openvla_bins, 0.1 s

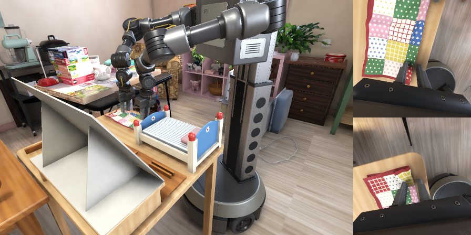R -301 -46 1157, -9 88 47, 63 -31 71, 27. L -175 -6 1067, -15 85 50, 63 -32 71, 23. Base. Camera 491, -3 -89 -46

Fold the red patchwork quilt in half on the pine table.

127 129 127 128 128 128 0 126 129 127 128 128 128 0 128 128 128
